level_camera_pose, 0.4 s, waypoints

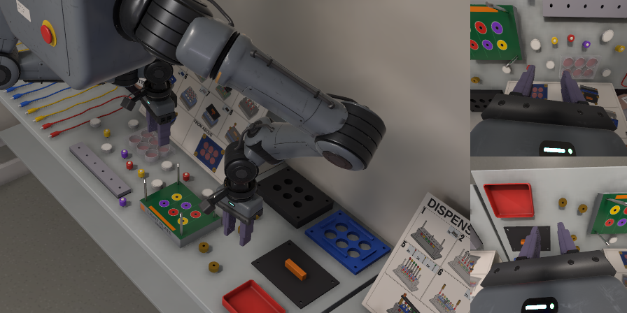R 58 1243 1215, 0 100 0, -75 0 66, 36. L -142 1242 1559, -1 100 1, -49 -1 87, 53. Base. Camera 1381, 3 64 77, 100 -4 0
R515811554500600500425500566036 L465810640499600501451499587053 B500500500

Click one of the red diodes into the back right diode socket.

L482822634500600500451500587034
